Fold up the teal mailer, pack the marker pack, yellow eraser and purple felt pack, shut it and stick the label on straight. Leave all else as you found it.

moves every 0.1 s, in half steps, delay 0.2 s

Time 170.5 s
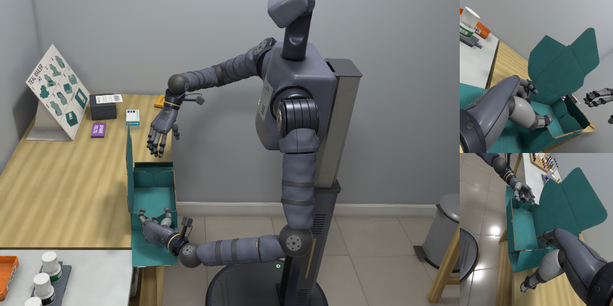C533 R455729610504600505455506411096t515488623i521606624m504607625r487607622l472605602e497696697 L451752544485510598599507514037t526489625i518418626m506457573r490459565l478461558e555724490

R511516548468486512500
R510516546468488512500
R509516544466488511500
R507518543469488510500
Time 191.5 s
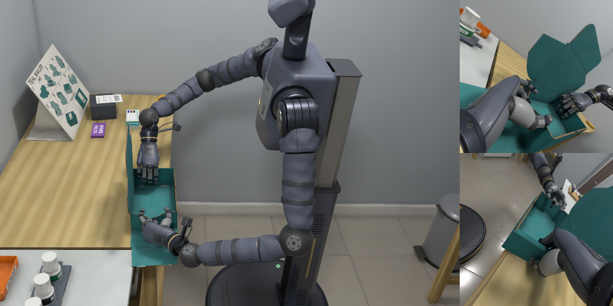C533 R443760599500600500512500401004t517537623i524554626m504556625r488558620l472557609e484697683 L451752544485510598599506514038t526489625i518417626m506457573r490459565l478461558e555723490

R498530499
R498532499t502526488i496484492m500491497l500498499
hold
R499520502
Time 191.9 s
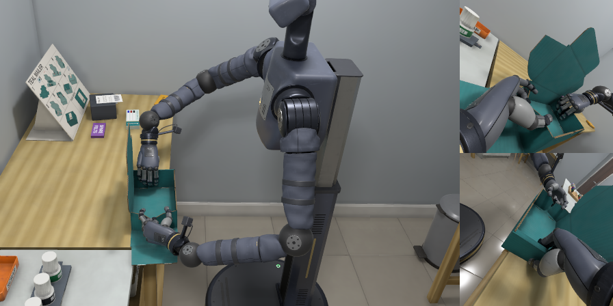C533 R442762599499600499511499401003t517536623i524553626m504554624r488558620l473556609e484698682 L452752544485510598599507514038t526489625i518416626m506456573r490459565l478461558e555723490

R499512502
R499510502
hold
hold
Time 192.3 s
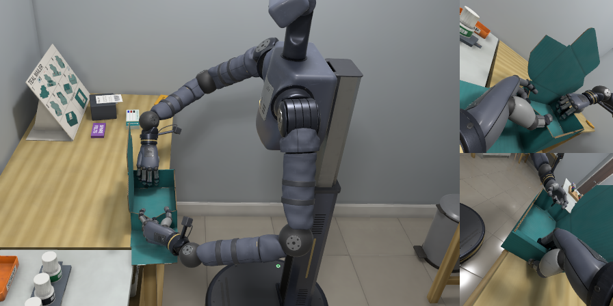C533 R442762598499600499511499401004t518535623i525553625m504554625r488558620l473555609e484698682 L451752544486510598599506514037t526489625i518416626m506457573r490459565l478461558e555723490

L499496497
L499476497499500497500
L500452500l501500501
L501440506497502501500t497503500i500498500m500500501r500501502
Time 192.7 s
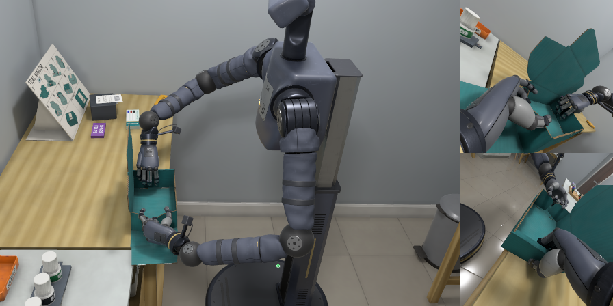C533 R442762598500600499511499401004t518535623i525553625m504554625r488558620l473555609e484698682 L452750543485511598599506514039t521489625i516415625m506457573r490459565l478461558e556723489

L505454511487510505500
L508474517479516510500i500499500m500500501l500500501
L508484520475520512500e475470459
L510488521471522514500
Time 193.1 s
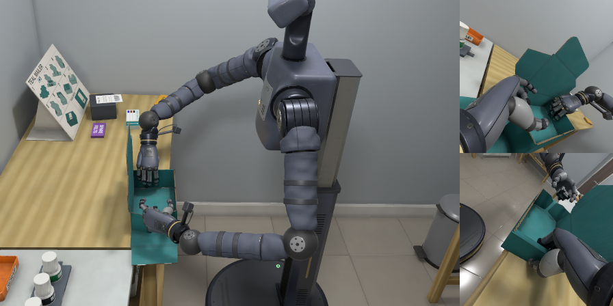C533 R442762598500600499511500401004t518535623i525553625m504554625r488558620l473555609e484698682 L453741545490517598599508509043t515493625i516413625m506457574r491460566l479461559e556718482

L510488521469522513500
L509488523471520514500
L509488523471520514500
L509488523469522513500
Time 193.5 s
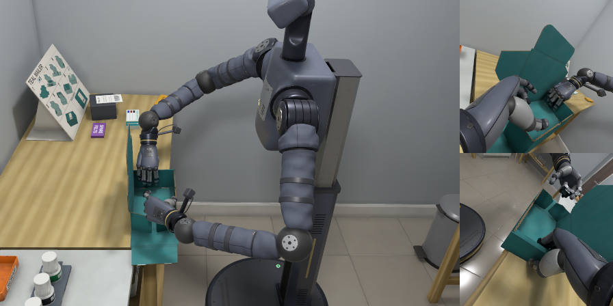C533 R442762598500600500511500401004t518535623i525553625m504554625r488558620l473555609e484698683 L456738549502537593598518491043t515493625i515413625m506457574r491460566l479461560e550711473

L507486522469522513500
L508486524471520514500
L509486530469518513500
L508488534467516509500
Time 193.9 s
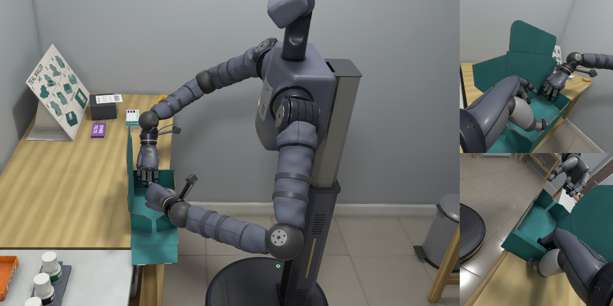C533 R442762598500600500511500401004t518535623i525553625m504554625r488558620l473555609e484698683 L458736554511557581593524471043t515493625i515413625m506457574r491460566l479461560e543704467

L508490539466512508500
L507492546463508509500
L507494553461502508500
L505496557461494508500
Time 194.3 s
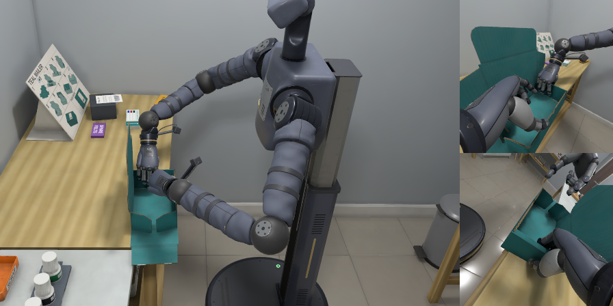C533 R442762598500600500511500401004t518535623i525553625m504554625r488558620l473555609e484698683 L461734561514576563587521455043t515493625i515413625m506457574r491460566l479461560e532696464

L501498559462490506500
L500500560462488506500
L500502560462488506500
L502502562462488506500
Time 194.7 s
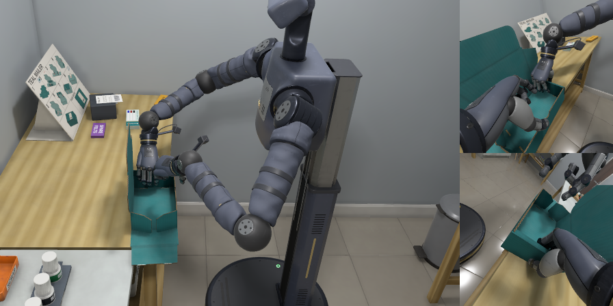C533 R442762598500600500511500401004t518535623i525553625m504554625r488558620l473555609e484698683 L462734573508591540588512454043t515493625i515413625m506457574r491460566l479461560e523702472

L502502562463488504500
L502506562463490504500
L501518559469492503500
L500530553476494503500
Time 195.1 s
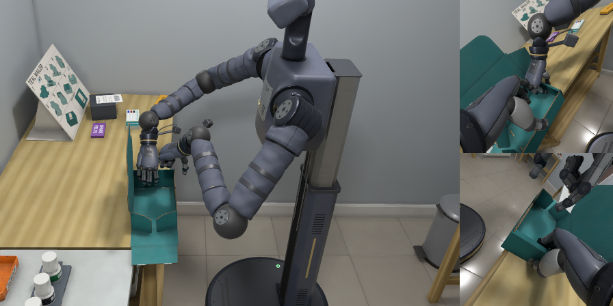C533 R442762598500600500511500401004t518535623i525553625m504554625r488558620l473555609e484698683 L463735585502599514591504460043t515493625i515413625m506457574r491460566l479461560e509712492

L498540542
L495540528
L497526512500500500500
L498510503
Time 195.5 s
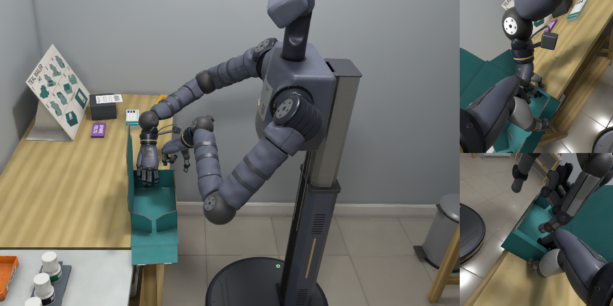C533 R442762598500600499511499401004t518535623i525553625m504554625r488558620l473555609e484698683 L463741595500600500593500463043t515493625i515413625m506457574r491460566l479461560e502715509

hold
hold
Rt500527488m501491495
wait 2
L499510502
L498516503
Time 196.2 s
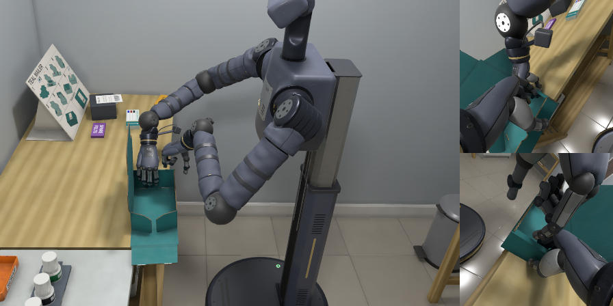C533 R442762598500600499511500401003t518535623i525553625m505554625r488558620l473555609e484698683 L463743596500600500593500463043t515493625i515413625m506457574r491460566l479461560e503716510

L498518503
L497516501
L498512499
hold
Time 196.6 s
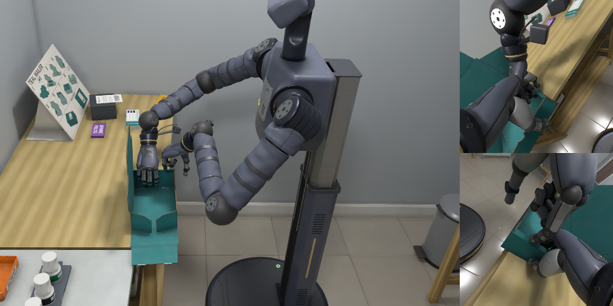C533 R442762598500600499511500401003t518535623i525553625m505554625r488558620l473555609e484698683 L462746597500600500593500463043t515493625i515414625m506457574r491460566l479461560e504717510

L498510499
hold
hold
L498520499i500499501
L498528499
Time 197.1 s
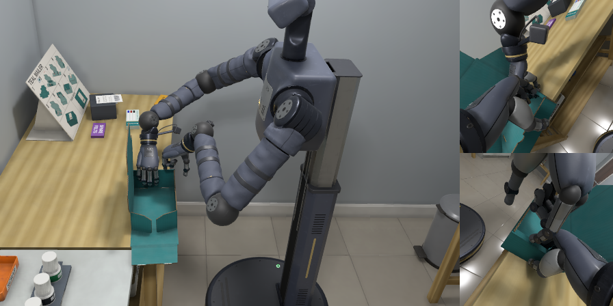C533 R442762598500600500511500401004t518535623i525553625m505554625r488558620l473555609e484698683 L462746597499600501593502463043t515493625i515414625m506457574r491460566l479461560e504717510

L499536497
L499544497
L499544494i502497501
Li503496501
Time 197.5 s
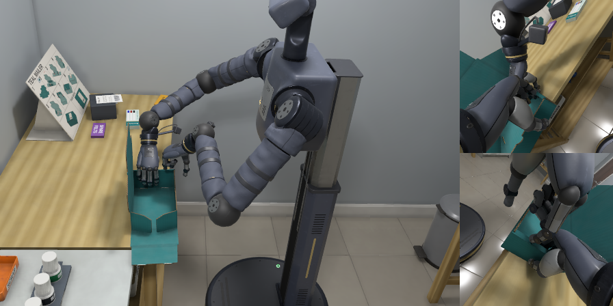C533 R442762598499600500511500401004t517535623i525553625m505554625r488558620l473555609e484698682 L462746597496600502593505462042t515493625i513416625m506457574r491460566l479461560e505717510

hold
Li504495501
hold
L499540494i504495501
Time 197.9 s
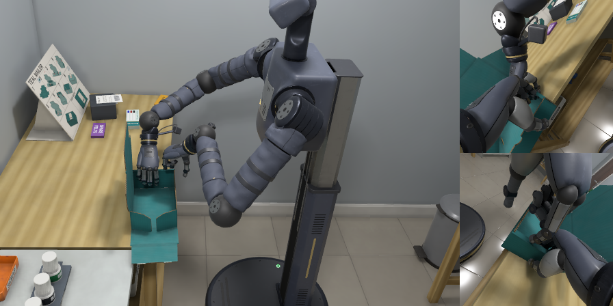C533 R442762599499600500511500401004t517535623i525553625m505554625r488558620l473555609e484698682 L462747597494600503592506462042t515493625i514416625m506457574r491460566l479461560e506718510

Li503495501
Li503495501
L497538493
Rt501527489l501500500 L498524492e491494503
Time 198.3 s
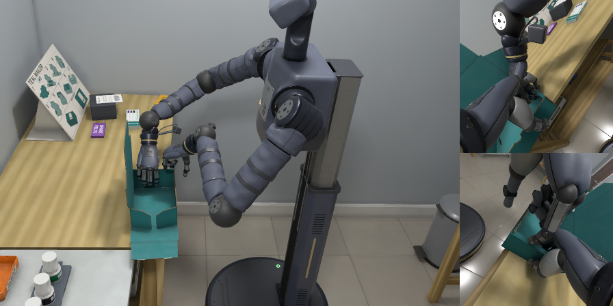C533 R442762599499600500511500401004t517535623i525553625m505554625r488558620l473555609e484698683 L462747598494600503592507462043t515493625i515414625m506457574r491460566l479461560e506718510

L497510491
L497506491i501497500
hold
Rl499500500 L502516494i500499500
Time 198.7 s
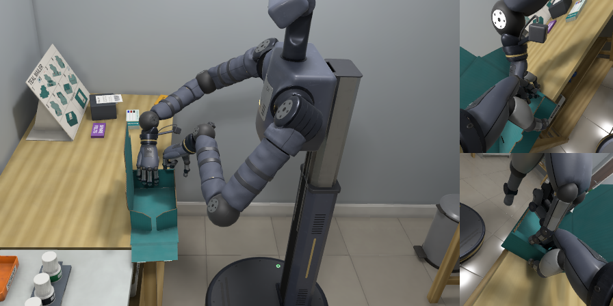C533 R442762599500600500511500401004t518535623i525553625m505554625r488558620l474556609e484698683 L463746597497600502593503463044t515493625i517411626m506457574r491460566l479461560e505717509

L503528492i499500500
L504538491i499502500
L505546489i499503500
L502546489494498491500i500505501
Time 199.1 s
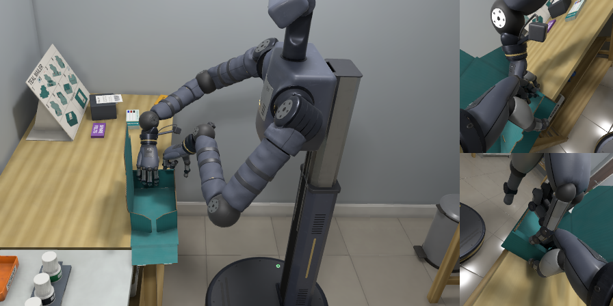C533 R442762599499600500511500401004t518536623i526553625m505555625r488558620l473556609e484698682 L463747597497600502592504462046t515493625i516409625m506457574r491460566l479461560e505717509

Li500507501
Li501509501
Li501510501
Li501511502
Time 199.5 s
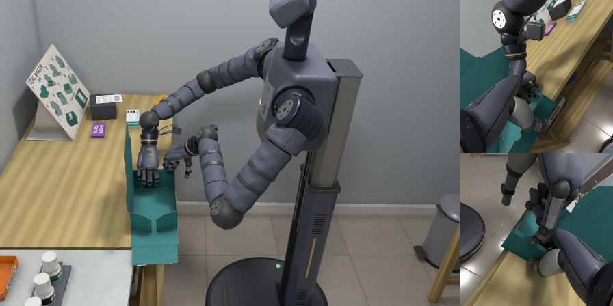C533 R442762599499600500511500401004t518536623i526553625m505555625r488558620l473556609e484698682 L464748597493600503592507462047t515493625i514407624m506457574r491460566l479461560e507718508

Li501512502
Li501513502
Li502514501
Rt502526489i494483492l501498500 Li502515501
Li502516501
Rt501520493i495486494m500492496l500499500 L501540488i502517501
Rt500507498i498496499m500497499 L500530490i502518501
Rt500499500i500501500m500501500r500501500l499501500 L497520493
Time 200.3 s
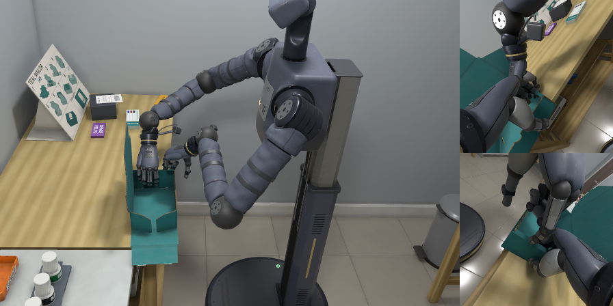C533 R442762599499600500511500401004t518535623i526553625m505555625r488558620l473556609e484698682 L463747597493600504592508462046t515493625i515409625m506457574r491460566l479461560e507718508

Rt500498500i501502500m500502500r500502500l500502500 L495510497i501519501
R500508500t500497500i501503500m500503500r500504500 L495502497i501518500
R502498497t500496500i501504500m500504500r500505500l500505500 L501502496i500517500
R503490492t499488500i500515499m500512499r500513501l500511500 Li500513499
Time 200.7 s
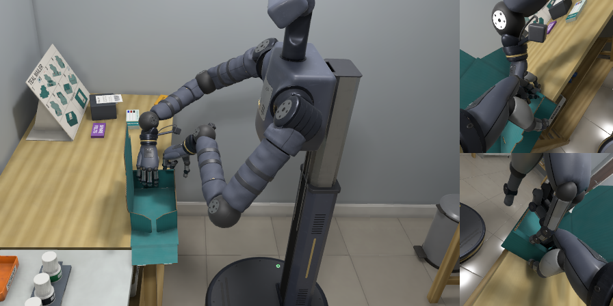C533 R442763599500600500511500401008t518533623i526555626m504556626r488559620l473557609e484698682 L462747597496600502592505462044t515493625i516412626m506457574r491460566l479461560e505718509

R501486491t498487501i498516500l499517500 Li500506499
R501486491t498491501i496514500m500512500r500510501l499513500 Li500502499
R499492494m500508500l500509500 Li499498500
Rt499499500i497502500 Li499495500
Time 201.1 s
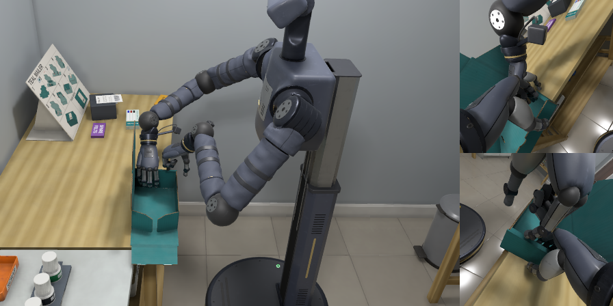C533 R443761598500600500511500401028t517524624i526568625m504566625r487570621l473568609e484698682 L463746597499600501593502462037t515493625i516426626m506457574r491460566l479461560e504717510

Li499494500
R500500500 L500500500500500500500i499494500
Li499496500
Li500495500
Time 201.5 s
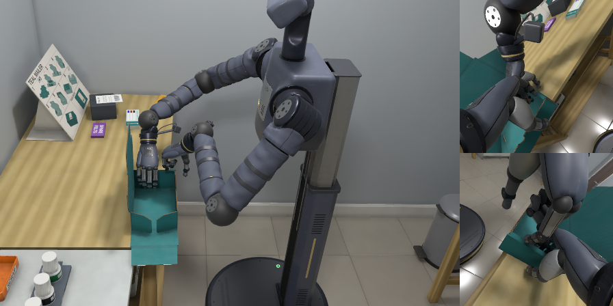C533 R442760597500600500511500401039t515520624i522574626m504574625r487574621l473576609e484698682 L462746596499600501593501463040t515493625i515420625m506457574r491460566l479461560e504717510

hold
hold
hold
R502500501 L501504498
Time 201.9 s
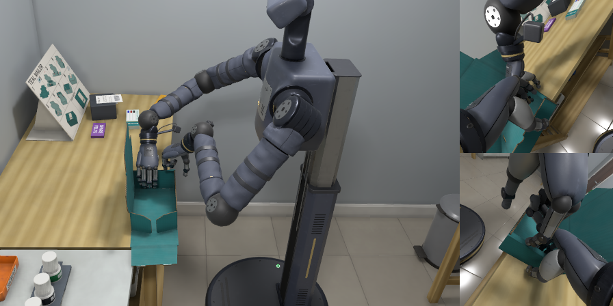C533 R442760597500600500511500401039t515520624i521574626m504574625r487574621l473577609e484698682 L462746597499600501593501463043t515493625i515414625m506457574r491460566l479461560e504717510

L504506498498500499500
R502500501 L504506498
hold
hold
L501504498499500497500
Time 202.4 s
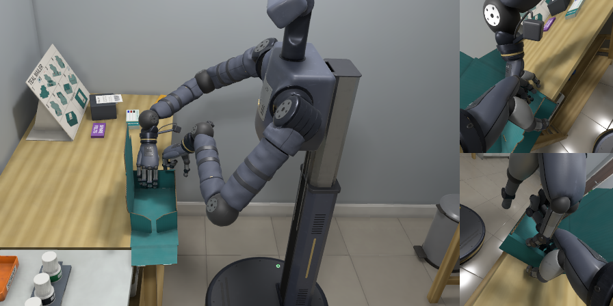C533 R443760597500600500511500401039t515520624i521574626m504574625r487574621l473577609e484697682 L463746596499600500593501463044t515493625i515413625m506457574r491460566l479461560e504717510

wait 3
Li500502501
R503500499
hold
R502500501
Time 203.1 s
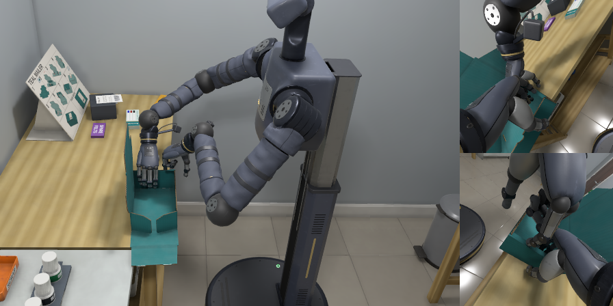C533 R443760597500600500511500401039t515520624i521574626m504574625r487574621l473577609e484697682 L463746596500600500593501462044t515493625i515412625m506457574r491460566l479461560e504717510

R500500500500502500500 Li501502500
hold
Li501503500
R499500502 L503494499
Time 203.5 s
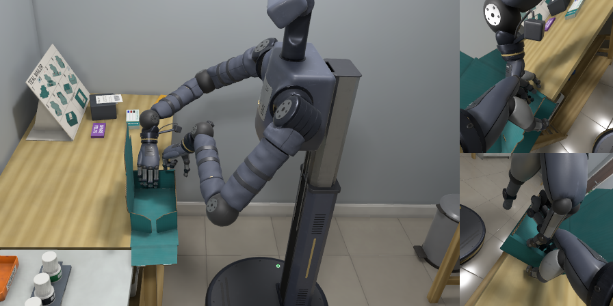C533 R443760597500600500511500401039t515520624i521574626m504574625r487574621l473577609e484697683 L463746596499600500593501462044t515493625i515413626m506457574r491460566l479461560e504717510

L503476499i500503500
L504462491502506501500i500500499
L512462472504516505500
R501490498 L518474449506524509500i500498500
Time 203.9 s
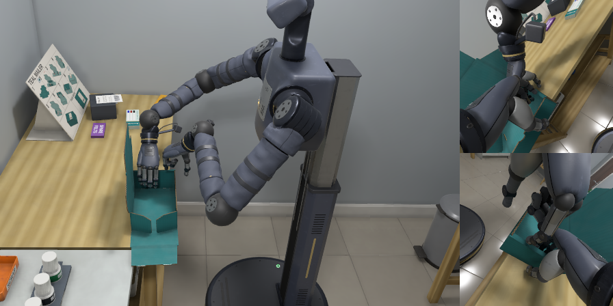C533 R443760597500600500511500401039t515520624i521574626m504574625r487574621l473577609e484698683 L463744596500600500593500463042t515493625i516415626m506457574r491460566l479461560e504717510

R503472499 L520484434509530511500
R502448501502502501500 L522492428511534512500
R501428503 L522494428511534512500e552448381
R505424496497502498500 L520496427512532515500e560436383
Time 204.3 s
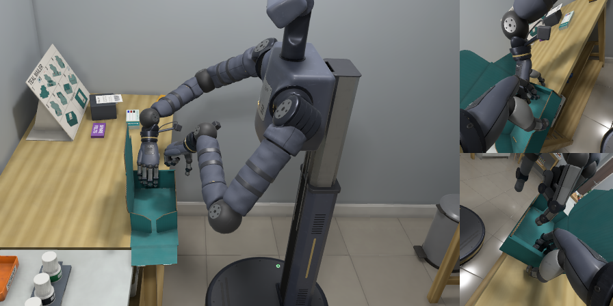C533 R443757597500600500511500401039t515520624i521574626m504574625r487574621l473577609e484697684 L466738587494600505585508448043t515493625i515414625m506457574r491460566l479461560e508713495

R515432486488500497500 L521498422513532516500
R522454479482500498500 L528504415518528517500
R524482475481500499500 L533510404521522519500
R518500481487500498500 L535516405521514519500
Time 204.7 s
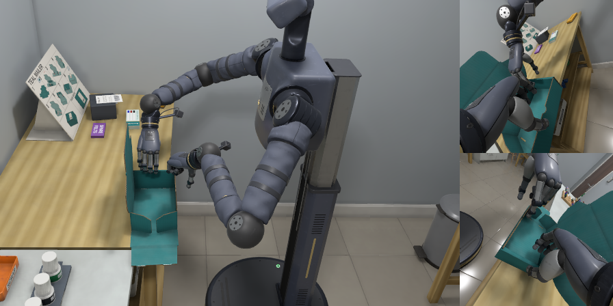C533 R444742596501600496509496401039t515520624i521574626m504574625r487574621l473577609e483692687 L470737571486598516568521430043t515493625i515414626m506457574r491460566l479461560e521700471

R507504493494500498500 L530518419520506516500
L527520431522502515500
R499502502 L526522436520502513500
R500502500 L529522440518502512500
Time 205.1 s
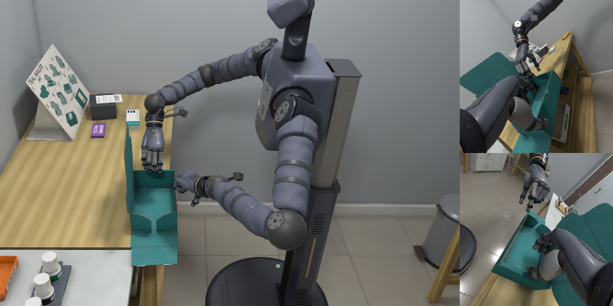C533 R448740592501599487509487401039t515520624i521574626m504574625r487574621l473577609e485694688 L477739553475592532556540428043t515493625i515414626m506457574r491460566l479461560e542682455

L528520441515500513500
L527522439517500514500e538482497
L529528428522496517500
L530536424524488521500
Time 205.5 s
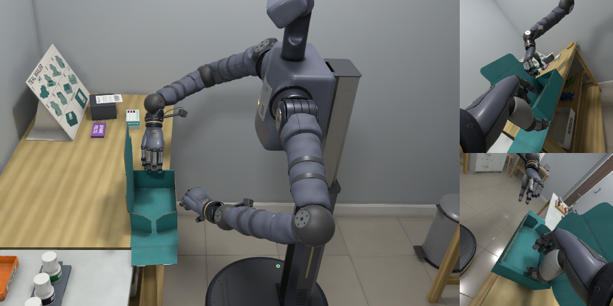C533 R448740592502599487509487401039t515520624i521574626m504574625r487574621l473577609e485694688 L483743540466583544551555434043t515493625i515414626m506457574r491460566l479461560e556677452

L528542434520480521500
L521542451515474520500
L514542468512468518500
L507540478509466516500
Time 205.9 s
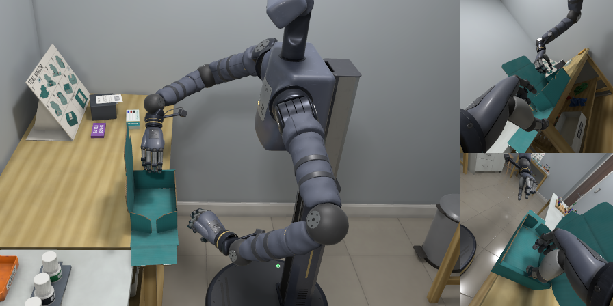C533 R448740592502599487509487401039t515520624i521574626m504574625r487574621l473577609e485694688 L488750525452570552546571447043t515493625i515414626m506457574r491460566l479461560e563677453

L507540483507466514500
L504540483509466516500
L503540485510466514500
L502538487507466514500
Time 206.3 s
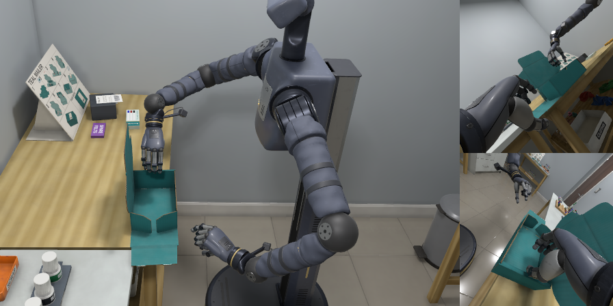C533 R448740592502599487509487401039t515520624i521574626m504574625r487574621l473577609e485694688 L489758518432559543547581464043t515493625i515414626m506457574r491460566l479461560e573688460

L502538487507466514500
L502538487507466514500
L499538487508468513500
L499534487507470512500
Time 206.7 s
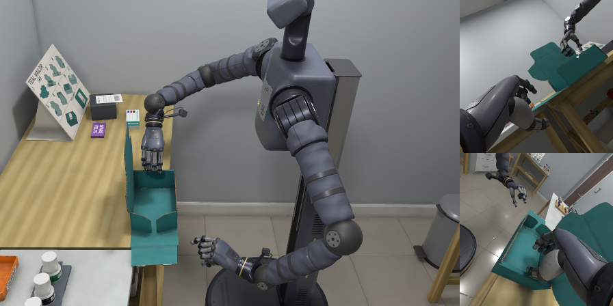C533 R448740592502599487509487401039t515520624i521574626m504574625r487574621l473577609e485694688 L490766514417548527544588481043t515493625i515414626m506457574r491460566l479461560e581702472

L498526489505476511500
L497518493504484508500
L499510497502492504500
hold
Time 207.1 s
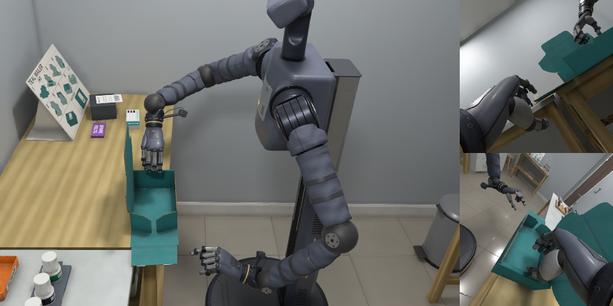C533 R448740592501599487509487401039t515520624i521574626m504574625r487574621l473577609e485694688 L489773511409539510539592495043t515493625i515414626m506457574r491460566l479461560e583713485

L500500500
hold
hold
hold
hold
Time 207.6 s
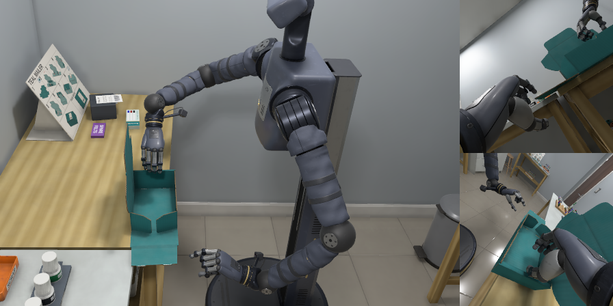C533 R448740592502599487509487401039t515520624i521574626m504574625r487574621l473577609e485694688 L489774510408537508537593497043t515493625i515414626m506457574r491460566l479461560e583715488

hold
hold
L503498499
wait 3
Li500498500m500500501
Lt500505500i501493500m499499513r499500503l500501501
Lt500512500i503488500m498486535r499500525l501502516
Lt500516499i505488500m498455547r496469552l499488540
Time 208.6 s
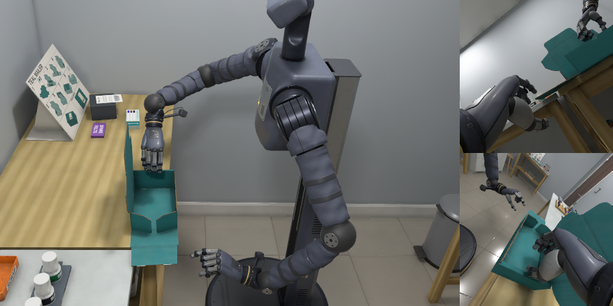C533 R448740592502599487509487401039t515520624i521574626m504574625r487574621l473577609e485694688 L489774510408537508537593497044t515493625i515413626m506457575r490460567l479461560e583714487

Lt500514498i505488498m499446536r496441551l494456546
Li503492498m500455516r498440529l492435526
Li501495499m500474503l492446503
Lm500488500r501484498l499474494
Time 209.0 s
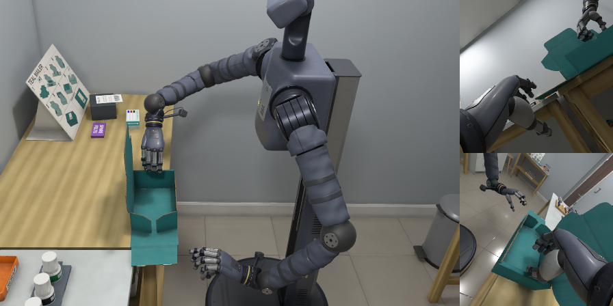C533 R448740592502599487509487401039t515520624i521574626m504574625r487574621l473577609e485694688 L489774510408537508537593497090t515510624i520398625m504412625r486422623l476438607e583714487

Lr500491499l500491496
Lr500494499
Lm500499500
Rt502501500i500502500
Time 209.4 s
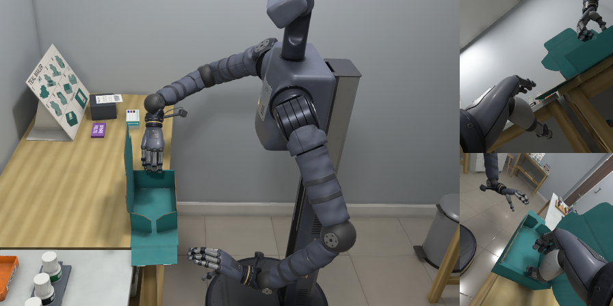C533 R448740592502599487509487401039t515520624i521574626m504574625r487574621l473577609e485694688 L489774510408537508537593497096t515512623i521394624m504394625r487395622l472396603e583714487

Rt523512499i500515500m499509502r500503501
Rt546533489i502537494m499526503r499520502l497507499
Rt550553472i504555481m500560491r497543496l493521495
Rt528564458i505550475m501563482r496557483l490533487
Rt496557458i503533478m501549476r497544480l491535481
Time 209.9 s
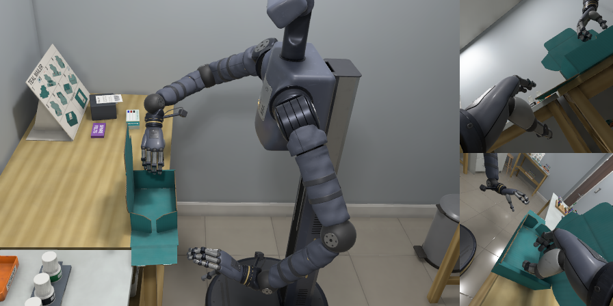C533 R448740592502599487509487401042t538530624i522589626m504584627r487580623l472578609e485694688 L489774510408537508537593497096t515512623i521394624m504394625r487394622l472396602e583714487

Rt485536473i502514488r498524484
Rt488515489i501506494m500508492r499510491
Rt494504498m500504495r499507493l499505495
Ri500502498r499506494l499504495 Le507502507
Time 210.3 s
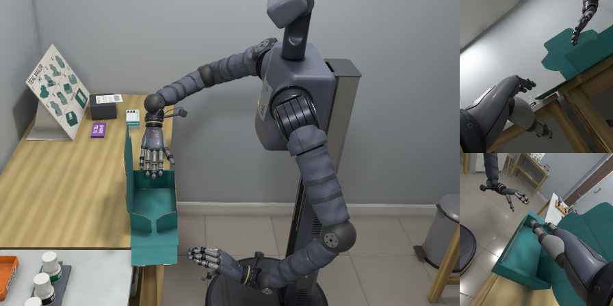C533 R448740592502599487509487401030t562600576i526641600m504649606r483637605l462617592e485694688 L489774510408537508537593497096t515512623i521394624m504394625r487394622l472396602e583714487

Le523508527
Le532512546
L502500501e532514556
Le528514558
